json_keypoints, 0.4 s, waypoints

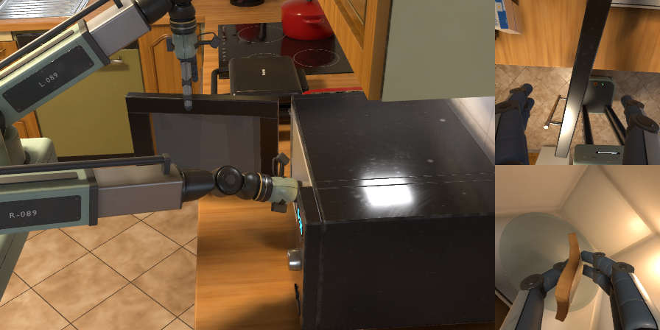R 796 60 140, 92 17 -37, 38 -64 66, 4, tips 0 -10 145, 12 11 146, -12 11 146. L 496 304 306, 0 0 -100, 0 -100 0, 126, tips 0 75 145, 12 -74 147, -12 -74 147. Camera 591 -953 904, 3 84 -55, 100 -5 -3
{"right": {"points": [686.2, 40.0, 183.7, 791.3, 68.2, 131.7, 800.7, 52.5, 148.0], "thumb": [0.0, -10.2, 144.9], "index": [11.5, 11.3, 146.2], "middle": [-11.5, 11.4, 146.1]}, "left": {"points": [495.6, 303.8, 426.3, 495.6, 230.7, 306.4, 495.6, 376.8, 306.3], "thumb": [0.0, 75.2, 145.4], "index": [11.5, -74.1, 146.5], "middle": [-11.5, -74.1, 146.5]}}

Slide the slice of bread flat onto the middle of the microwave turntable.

{"right": {"points": [763.1, 26.0, 168.3, 878.1, 37.6, 134.2, 881.9, 20.4, 148.5], "thumb": [0.0, -9.4, 144.7], "index": [11.5, 10.1, 146.6], "middle": [-11.5, 10.5, 145.4]}, "left": {"points": [495.4, 303.3, 426.2, 495.4, 230.2, 306.2, 495.5, 376.3, 306.2]}}
